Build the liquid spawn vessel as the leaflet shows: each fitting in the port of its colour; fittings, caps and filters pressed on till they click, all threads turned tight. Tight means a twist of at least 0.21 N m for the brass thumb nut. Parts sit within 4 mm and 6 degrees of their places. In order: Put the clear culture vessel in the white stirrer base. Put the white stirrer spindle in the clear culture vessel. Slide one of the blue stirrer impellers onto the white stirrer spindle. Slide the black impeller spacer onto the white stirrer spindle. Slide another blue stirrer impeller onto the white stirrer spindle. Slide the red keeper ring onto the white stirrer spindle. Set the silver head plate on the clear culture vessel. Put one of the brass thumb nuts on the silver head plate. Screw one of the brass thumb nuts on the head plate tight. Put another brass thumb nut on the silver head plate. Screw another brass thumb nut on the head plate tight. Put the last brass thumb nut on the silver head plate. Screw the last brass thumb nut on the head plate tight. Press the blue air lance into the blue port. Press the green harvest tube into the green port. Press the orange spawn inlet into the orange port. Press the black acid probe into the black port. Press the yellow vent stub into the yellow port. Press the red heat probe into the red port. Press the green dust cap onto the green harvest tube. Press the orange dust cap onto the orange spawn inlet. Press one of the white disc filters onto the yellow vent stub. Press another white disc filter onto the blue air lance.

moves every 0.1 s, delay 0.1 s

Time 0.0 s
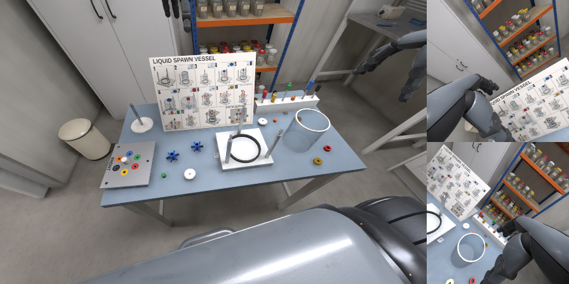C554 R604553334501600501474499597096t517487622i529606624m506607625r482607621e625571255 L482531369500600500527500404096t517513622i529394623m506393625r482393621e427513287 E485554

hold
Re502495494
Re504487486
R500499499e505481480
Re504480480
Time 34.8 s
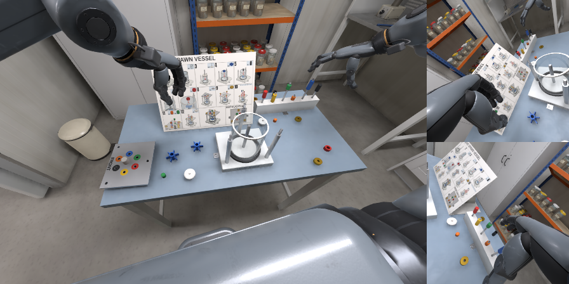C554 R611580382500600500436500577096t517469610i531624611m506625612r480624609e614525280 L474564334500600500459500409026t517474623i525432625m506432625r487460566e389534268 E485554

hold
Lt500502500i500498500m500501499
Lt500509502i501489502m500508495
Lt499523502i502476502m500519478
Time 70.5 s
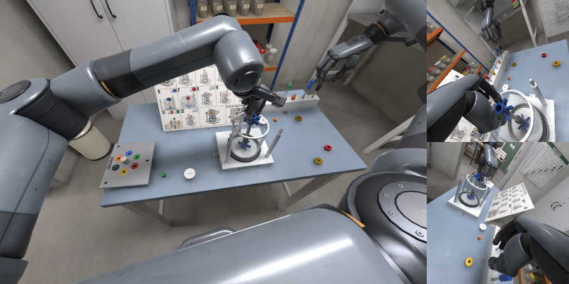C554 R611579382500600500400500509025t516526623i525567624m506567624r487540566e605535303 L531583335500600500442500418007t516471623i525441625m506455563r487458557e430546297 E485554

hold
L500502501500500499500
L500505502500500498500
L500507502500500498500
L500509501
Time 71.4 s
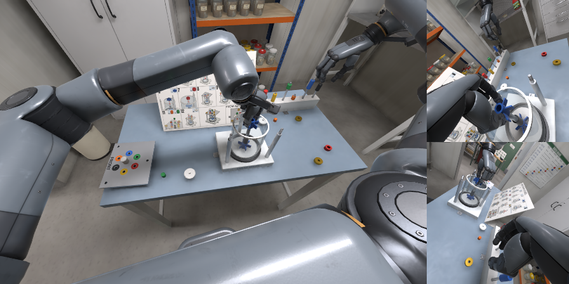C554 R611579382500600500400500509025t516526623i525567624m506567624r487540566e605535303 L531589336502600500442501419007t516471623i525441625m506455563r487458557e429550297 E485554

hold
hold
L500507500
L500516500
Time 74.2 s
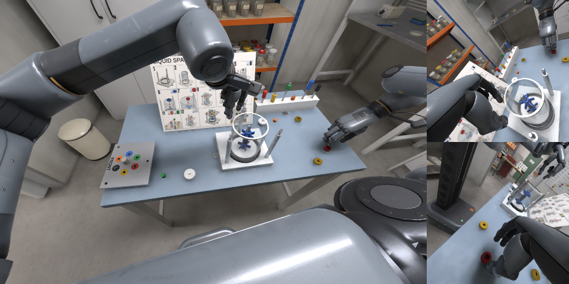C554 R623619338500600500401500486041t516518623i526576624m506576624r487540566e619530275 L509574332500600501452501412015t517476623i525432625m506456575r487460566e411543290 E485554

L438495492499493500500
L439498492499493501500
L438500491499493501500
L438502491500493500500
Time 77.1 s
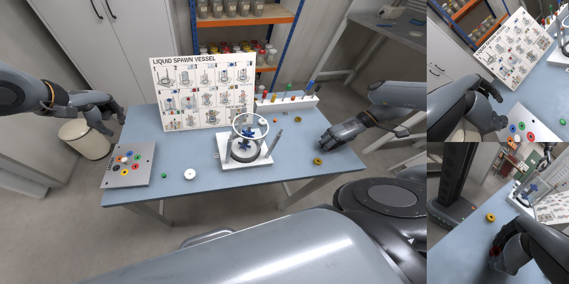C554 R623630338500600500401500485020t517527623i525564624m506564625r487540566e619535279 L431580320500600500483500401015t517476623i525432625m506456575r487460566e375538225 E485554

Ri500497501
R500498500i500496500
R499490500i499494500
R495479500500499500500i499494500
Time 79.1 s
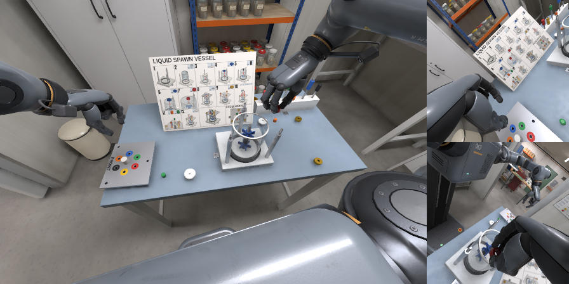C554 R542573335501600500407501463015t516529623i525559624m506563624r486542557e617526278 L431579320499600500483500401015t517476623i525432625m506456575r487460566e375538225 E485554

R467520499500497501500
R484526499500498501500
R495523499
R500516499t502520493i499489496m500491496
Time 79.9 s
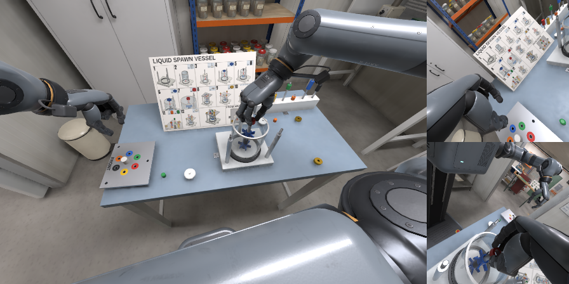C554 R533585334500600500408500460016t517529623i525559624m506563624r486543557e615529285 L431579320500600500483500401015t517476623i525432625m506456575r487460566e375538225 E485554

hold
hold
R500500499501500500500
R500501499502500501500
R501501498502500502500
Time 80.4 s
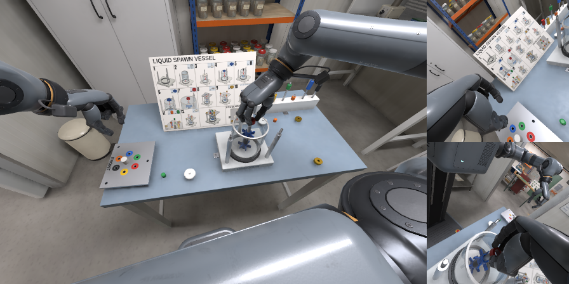C554 R533586334500600501408500460016t517529623i525559624m506563624r486543557e615529285 L431579320500600500483500401015t517476623i525432625m506456575r487460566e375538225 E485554

R501502498503500503500
R500502499503500503500
R500502499502500503500
R500505499
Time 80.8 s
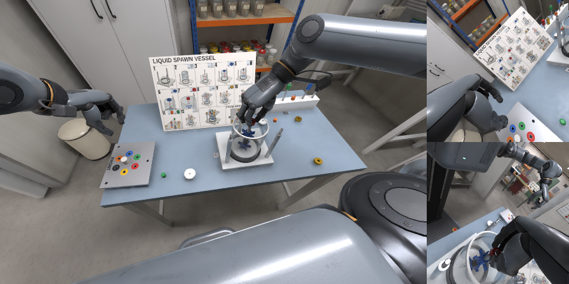C554 R533586334496600505408498460016t517529623i525559624m506563624r486543557e616528282 L431579320500600500483500401015t517476623i525432625m506456575r487460566e375538225 E485554

R500508499501500501500
R500509500
R500509500
hold
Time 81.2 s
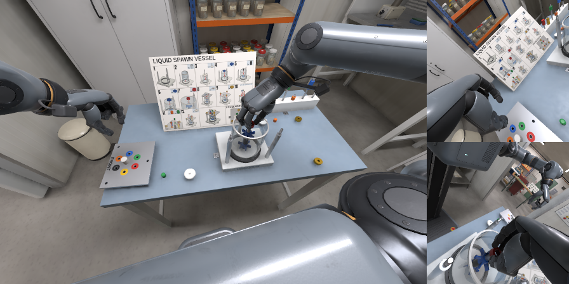C554 R533590334494600506408497460016t517529623i525559624m506563624r486543557e616529282 L431579320500600500483500401015t517476623i525432625m506456575r487460566e375538225 E485554

R500501500
hold
hold
R500505500
R500510500
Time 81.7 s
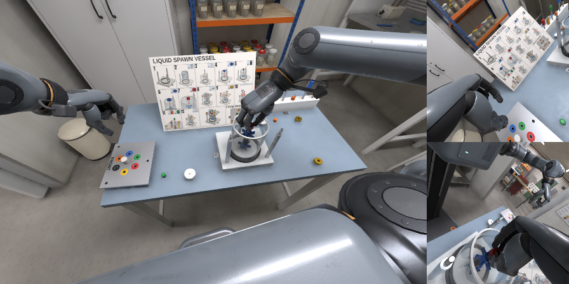C554 R533591334494600506408497460016t517529623i525559624m506563624r486543557e616529282 L431579320500600500483500401015t517476623i525432625m506456575r487460566e375538225 E485554

R500511499
R500509499
R500505500
hold
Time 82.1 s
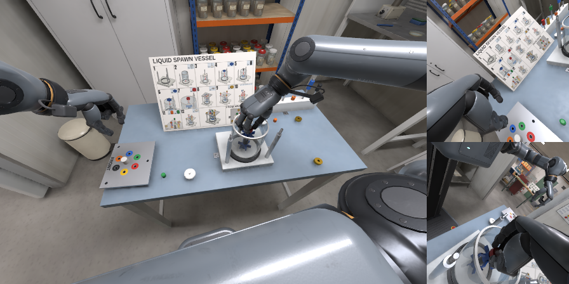C554 R533595333494600506408497460016t517529623i525559624m506563624r486543557e616530283 L431579320500600500483500401015t517476623i525432625m506456575r487460566e375538225 E485554

hold
R500500500500499500500t501512497i500494498m500494498 L498493495500495499500t499501500i500499500
R500500500500498500500t500504499i500498499m500498499 L494484489500488499500
Rt500499500i500501500m500501500 L486474484499481500500t500501500
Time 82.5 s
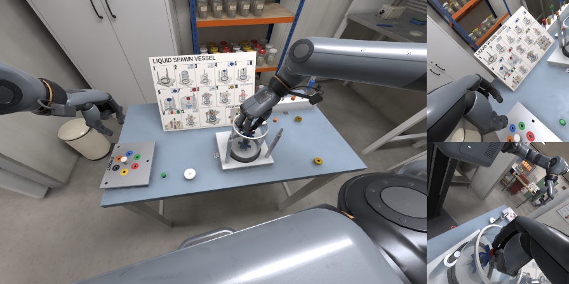C554 R533595333494600506409497459016t517528623i525559624m506563624r486543557e616530283 L431577319500600500488500401015t517476623i525432625m506456575r487460566e376534221 E485554

Rt500499500i500501500m500501500 L478467482499476501500
Rt500499500i500502500m500502500 L472465489500473500500
R500498500t500498500i500502500m500502500 L468468501500472500500
R499491500t500495500i501507500m500506500r500499502 L464475517499471500500
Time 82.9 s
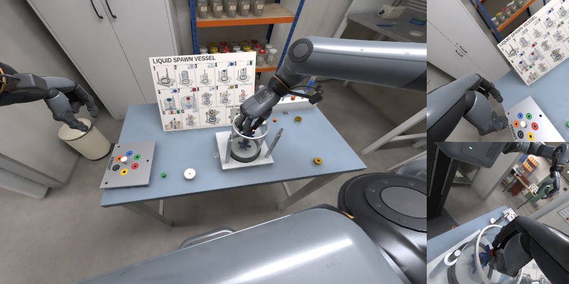C554 R533595334494600506409497458020t516526623i525562624m506565624r486543557e616530283 L420563314500600501525500403016t517476623i525431625m506456575r487460566e378528216 E485554

R499482501t500489500i501514500m500511500r500499505 L463483529499471500500
R499475502497501497500t500492500i501513500r500499505 L468498536499474501500
R500470503495504495500r500499506 L475511536499478501500
R501464508496512496500r500499505 L485518526500484501500
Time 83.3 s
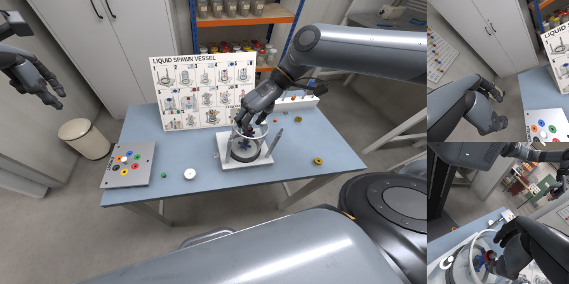C554 R533586334497600504408499460041t516517623i526575624m506575624r487541561e616529283 L406558325501600500562499421016t517477623i525431625m506456575r487460566e376536235 E485554

R502461514497519498500t501499501m500501501r500499504 L493519513500491501500
R503467519499524499500 L498512503
R503477524500527499500 L500505500500499501500
R504488528500528500500
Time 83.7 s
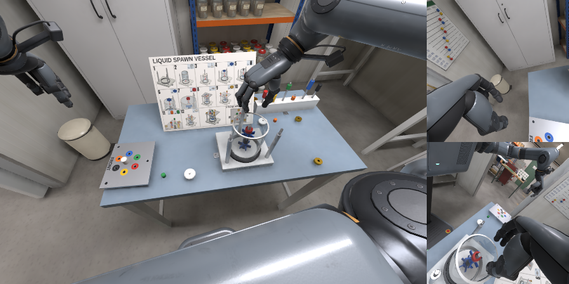C554 R534571342501600500400501495044t517516624i526577624m506577625r487540566e616527281 L402564331500600500571500430016t517477623i525431625m506456575r487460566e376538239 E485554

R504496530500527500500
R504502530500527500500 L500500501
R503507528501527500500
R503514525501526500500e500499500
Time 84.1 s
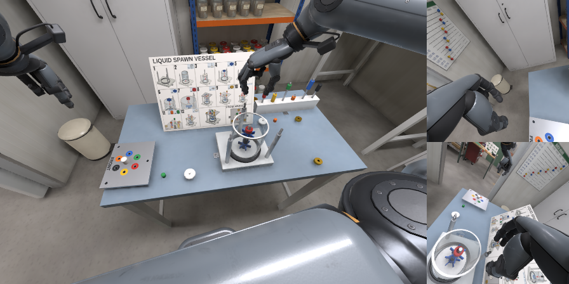C554 R535571355500600500406500535044t517516624i526577624m506577625r487540566e616527281 L402564331500600500571500430016t517477623i525431625m506456575r487460566e376538239 E485554

R503519521501524500500
R502519514501518500500
R501519507500512500500
R501511502500506500500
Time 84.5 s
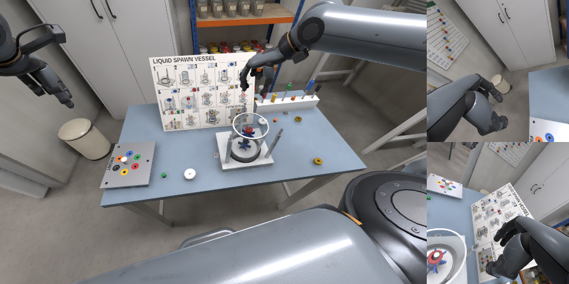C554 R536578361500600500419500559044t517516624i526577624m506577625r487540566e616528282 L402565331500600500571500430016t517477623i525431625m506456575r487460566e376538239 E485554

R500504500
hold
hold
hold
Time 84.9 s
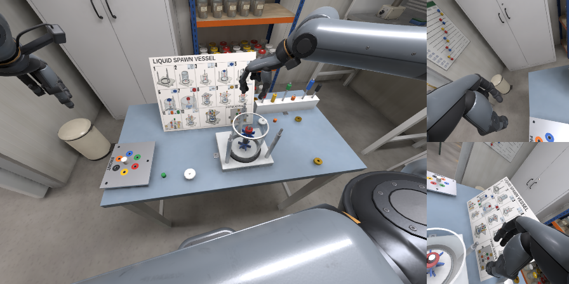C554 R536579362500600500421500561044t517516624i526577624m506577625r487540566e616528282 L402565331500600500571500430016t517477623i525431625m506456575r487460566e376538239 E485554

B499500496
B496500488
B494500478
R502499499 L502499499 B491500468
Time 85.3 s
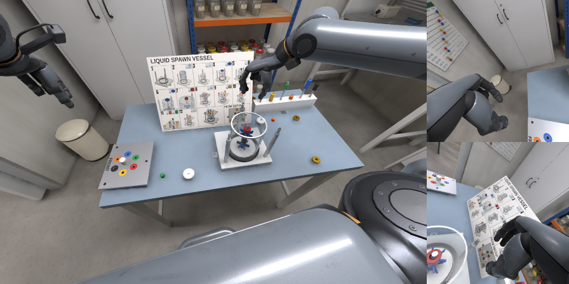C554 R536580362500600500421500561044t517516624i526577624m506577625r487540566e616528282 L403565331500600499571500430016t517477623i525431625m506456575r487460566e376538238 E485554

R503500499 B489500460
B487501453
L501499500 B485501446
B483501441
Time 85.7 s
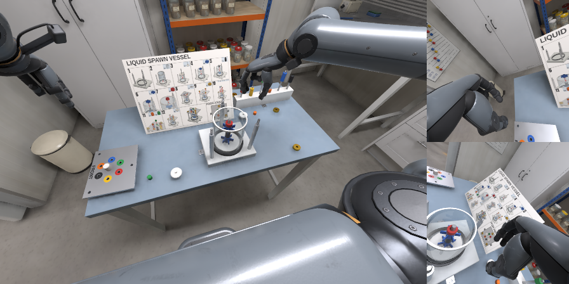C554 R537580362500600500421500561044t517516624i526577624m506577625r487540566e616528281 L403565331500600499571500430016t517477623i525431625m506456575r487460566e376538239 E485554

B481501435
R501499499 B479501430
L501500499 B479502426
B478502422
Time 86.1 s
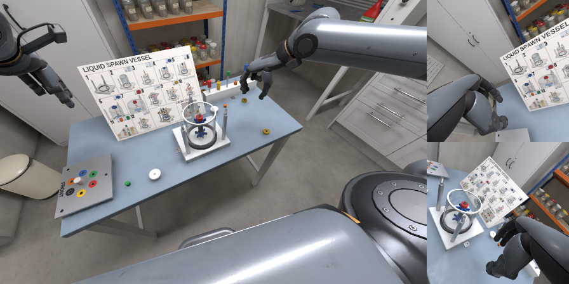C554 R537580362500600500421500561044t517516624i526577624m506577625r487540566e616528281 L403565331500600499571500430016t517477623i525431625m506456575r487460566e376538239 E485554

L501500500 B477502420
B476502420
B476502419
B477502419
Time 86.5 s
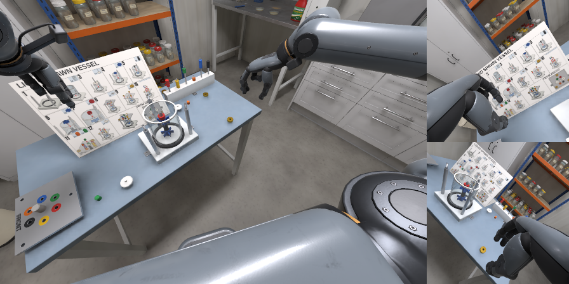C554 R537580362500600500421500561044t517516624i526577624m506577625r487540566e616528281 L403565331500600499571500430016t517477623i525431625m506456575r487460566e376538239 E485554

B477502422
B478502424
B479502427
B480502431
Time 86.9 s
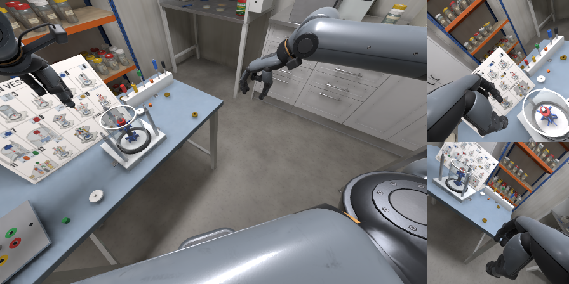C554 R537580362500600500421500561044t517516624i526577624m506577625r487540566e616528281 L403565331500600499571500430016t517477623i525431625m506456575r487460566e376538239 E485554

B481502437
L499500499 B483501443
B485501449
B487501456
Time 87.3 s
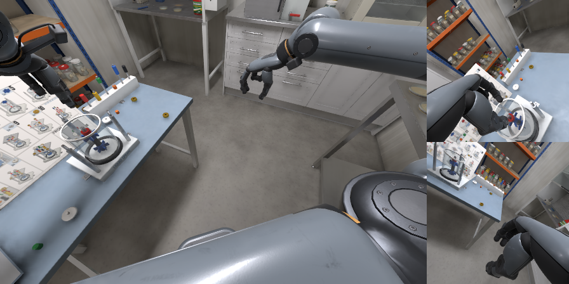C554 R537580362500600500421500561044t517516624i526577624m506577625r487540566e616528282 L403564331500600500571500430016t517477623i525431625m506456575r487460566e376538239 E485554

B489501462
R499500500 L499500500 B492501470
B494501479
R498500501 B497501488
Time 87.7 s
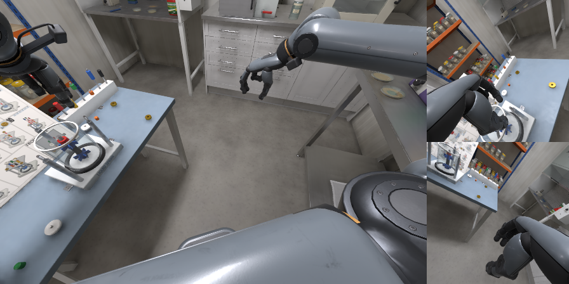C554 R537580362500600500421500561044t517516624i526577624m506577625r487540566e616528282 L403564331500600500571500430016t517477623i525431625m506456575r487460566e376538239 E485554

R497500501 L498501500 B500501497
L498501500 B506501508
B515501520
B525501532
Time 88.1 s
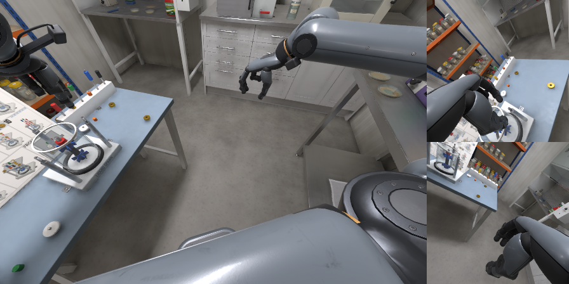C554 R536579362499600501421499561044t517516624i526577624m506577625r487540566e615528283 L402564331500600500571500430016t517477623i525431625m506456575r487460566e375538240 E485554

L497502502 B533502541
R497502503 B540502550
B546503558
B551503564
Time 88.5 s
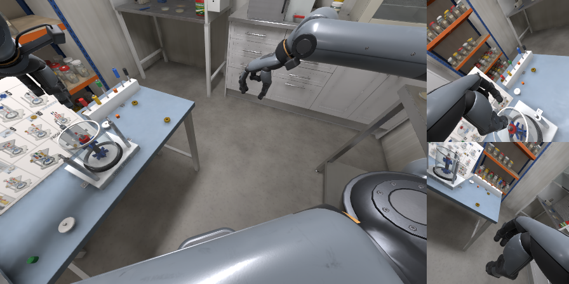C554 R536580362500600500421500561044t517516624i526577624m506577625r487540566e618528277 L402564330500600500571500430016t517477623i525431625m506456575r487460566e377538239 E485554

L498500500 B554504570
R498500501 B554504572
B554504573
B552504569
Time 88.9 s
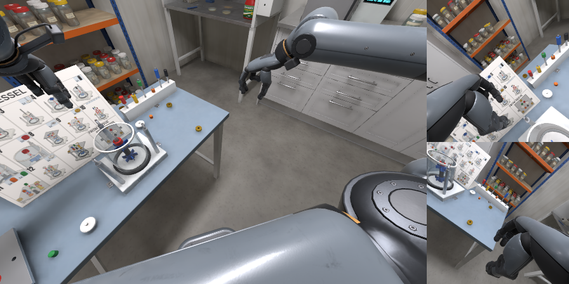C554 R536580362500600500421500561044t517516624i526577624m506577625r487540566e618528276 L402565330500600499571500430016t517477623i525431625m506456575r487460566e377538238 E485554

B549503565
B543503557
L501499498 B536502548
B529502537
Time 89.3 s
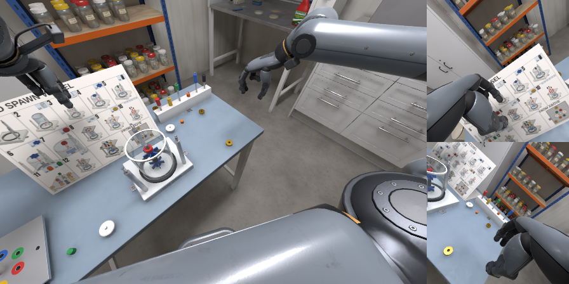C554 R536580362500600500421500561044t517516624i526577624m506577625r487540566e616528282 L402565330500600499571499430016t517477623i525431625m506456575r487460566e376538237 E485554

R502498497 B520501523
L502498498 B511501511
R504499498 L504498499
hold
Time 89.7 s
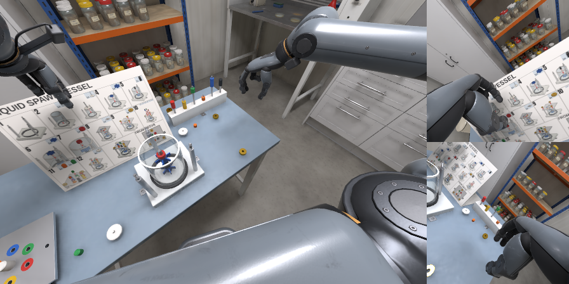C554 R536580362500600500421500561044t517516624i526577624m506577625r487540566e616528282 L403565330500600499571499429016t517477623i525431625m506456575r487460566e376538238 E485554

hold
hold
L498502501
hold
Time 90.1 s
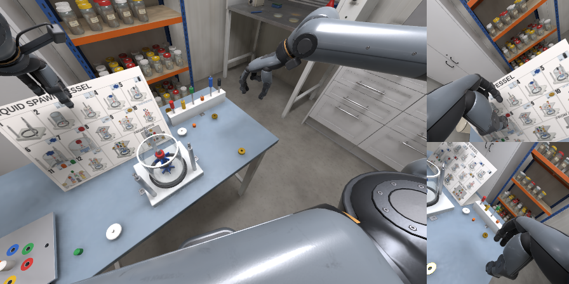C554 R536580362500600500421500561044t517516624i526577624m506577625r487540566e616528282 L403565331500600500571500430016t517477623i525431625m506456575r487460566e376538239 E485554

hold
hold
hold
hold
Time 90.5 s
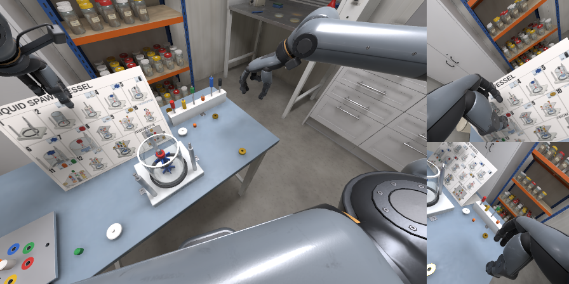C554 R536580362500600500421500561044t517516624i526577624m506577625r487540566e616528282 L402565331500600500571500430016t517477623i525431625m506456575r487460566e376538239 E485554

B500500500 E507498
E530493
E560487
E583482
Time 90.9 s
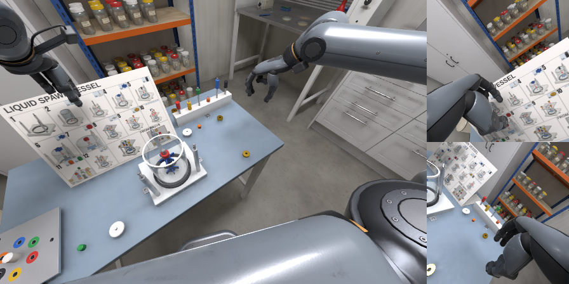C553 R550580357500600500428500569044t517516624i526577624m506577625r487540566e621528269 L414565340500600500563500422016t517477623i525431625m506456575r487460566e377539251 E491552

E587481
E568485
hold
hold
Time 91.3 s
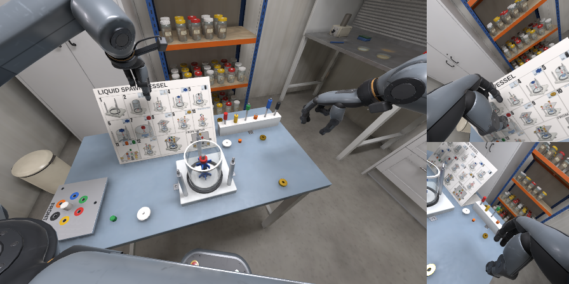C549 R587581335500600500453500588044t517516624i526577624m506577625r487540566e627530230 L452567361500600500536500407016t517477623i525431625m506456575r487460566e390540288 E509548

hold
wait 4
Lt500501500i500498501m500500501
Lt500508501i501490502m500499511
Lt500519502i502476502m500489532
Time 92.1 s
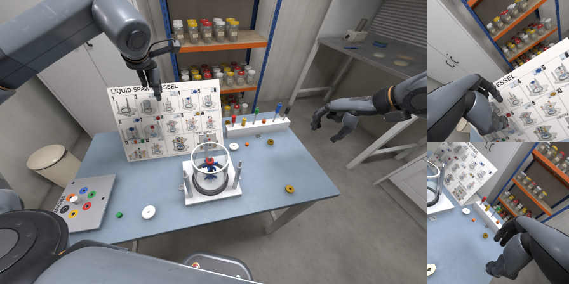C549 R589581334500600500454500589044t517516624i526577624m506577625r487540566e627530227 L454567362500600500534500406020t517479624i526428626m506457578r487460566e391540290 E510548

Lt500529499i503472499m500460545
Lt500524498i502475496m500441535
Lt500517497m500449516
Lt500510498i501493498m500477502
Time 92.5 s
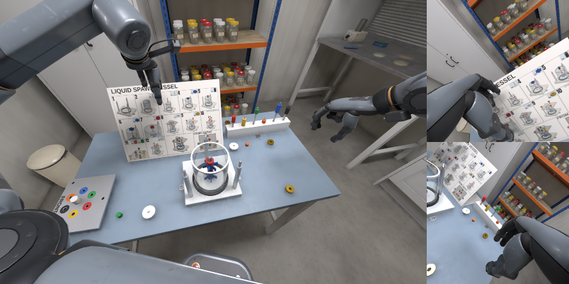C549 R589581334500600500454500589044t517516624i526577624m506577625r487540566e627530227 L454567362500600500534500406085t517506623i529398624m506410625r487460566e391540290 E510548

Lm500491500
Lm500496500
Lt500499500i500503501m500501499
L499500497500496500500t500494502i499512502m500508500
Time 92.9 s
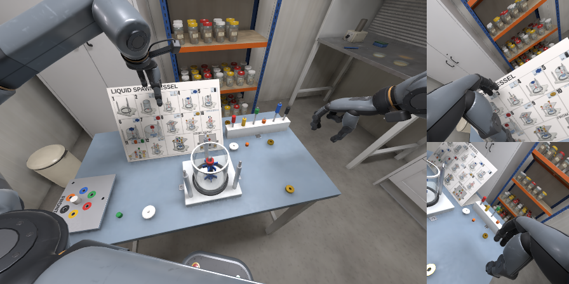C549 R589581334500600500454500589044t517516624i526577624m506577625r487540566e627530227 L454567362500600500534500406096t517513622i529394623m506394625r487460566e391540290 E510548

L496499493500491500500t500488502i498516501m500511500
L491502482500484500500t500486501i499513500m500512500
L484507470500478500500t500489500i499510500m500511500
L477512461500474500500t500491500i499511500m500512500
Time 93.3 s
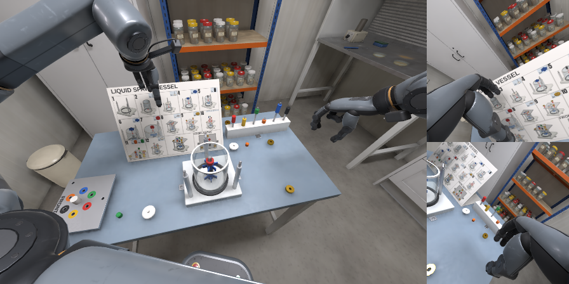C549 R589582334500600500454500589044t517516624i526577624m506577625r487540566e627530227 L452567356500600500551500414074t517500624i527411625m506407625r487460566e390539287 E510548

L473516456500472500500t500489500i499512500m500512500
L470519454499472500500t500488500i499510500m500512500
L468521455499472501500t500490500m500505500
L466522457499471501500t500492500m500505500
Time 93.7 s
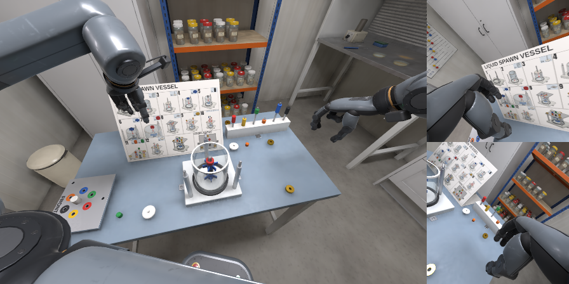C549 R589581334500600500454500589044t517516624i526577624m506577625r487540566e627530227 L440575338500600500581500441047t517487624i526424625m506422625r487460566e384533274 E510548

L465523458499471500500t500499500i500503500
L464524460499471500500i500501500m500501500
L464525462499471500500t500499500m500501500
L463525466499472500500t500491499i500503499m500504499r500499499
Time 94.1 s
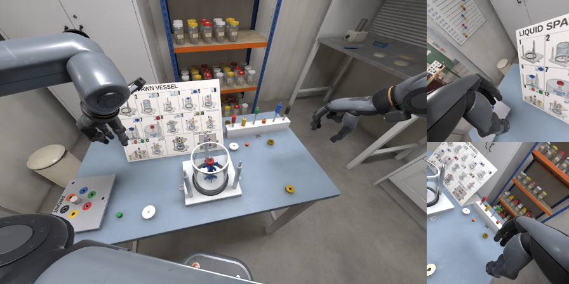C549 R589581334500600500454500589044t517516624i526577624m506577625r487540566e627530228 L423587318500600501599500487041t517484624i526427625m506425625r487460566e384522256 E510548

L463525469499472500500t500497500i500499500m500501500r500500501
L463525472499472500500r500500501e507487478
L463525475499472500500
L463525479500472501500t500501500
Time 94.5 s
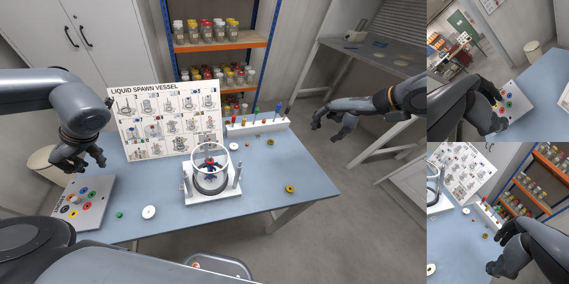C549 R589581334500600500454500589044t517516624i526577624m506577625r487540566e627530228 L408597306501600500597499524037t517480624i526426625m506426625r487460567e387515245 E510548

L463526482499472501500
L465525485499472500500
L468524488500473500500
L474520492500477501500
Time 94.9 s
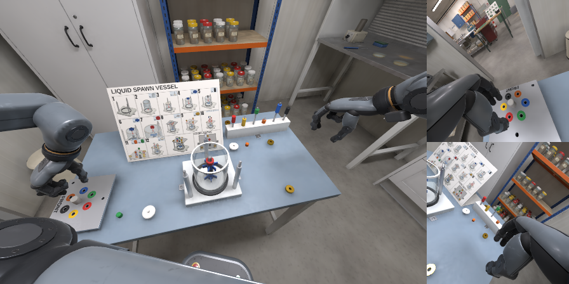C549 R589582334500600500454500589044t517516624i526577624m506577625r487540566e627530227 L393608299500600500578500563038t517480624i526426625m506426625r487460567e388514246 E510548

L482515496500482501500
L489510498500487500500
L495506500500491500500
L498503500500494500500
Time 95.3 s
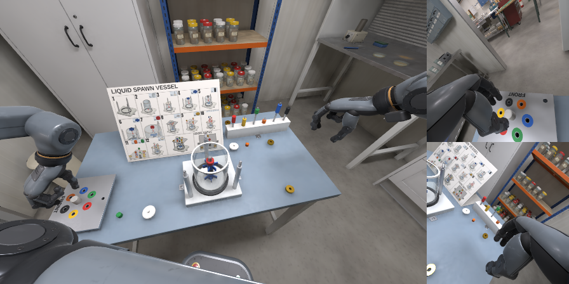C549 R589581334500600500454500589044t517516624i526577624m506577625r487540566e627530227 L386614297500600500559500581038t517480624i526426625m506426625r487460567e386517248 E510548

L499502500500496500500
hold
hold
L500506499t500498500i500502500m500501500
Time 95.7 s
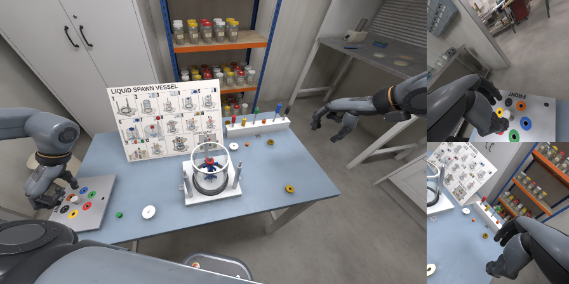C549 R589581334500600500454500589044t517516624i526577624m506577625r487540566e627530227 L385615297500600500555500583038t517480624i526426625m506426625r487460567e386517249 E510548

L500512499t500494500i499505500m500505500
L500517500i499506500
L500520500t500495500i499506500m500505500
L500519500t500495500i499506500m500505500
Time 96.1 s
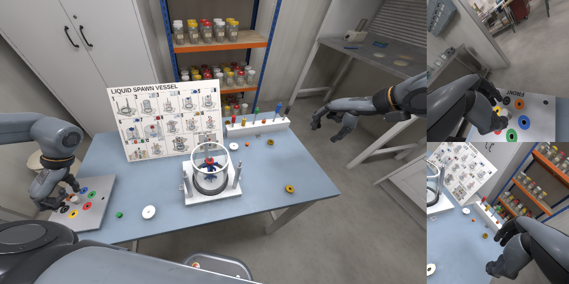C549 R589581334500600500454500589044t517516624i526577624m506577625r487540566e627530227 L385622297500600500555500583027t517475624i525432625m506431625r487460567e384520252 E510548

L500515500t500496500i499506500m500505500
L500507500t500496500i499506500m500505500
Lt500495500i499506500m500505500
L500500499t500500499i499506500m500505500
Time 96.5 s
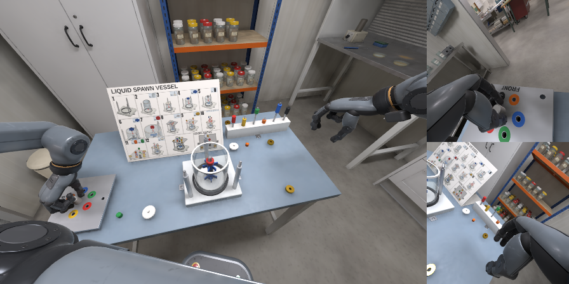C549 R589581334500600500454500589044t517516624i526577624m506577625r487540566e627530227 L385626297500600500555500583017t517471624i525438625m506436625r487460567e384522254 E510548

Lt500498499i500502499m500501499
Lt501484495i499508497m500506497r500500498
Lt503469489i499513494m500512494r500500497
Lt505462482i499518492m500517491r500500497
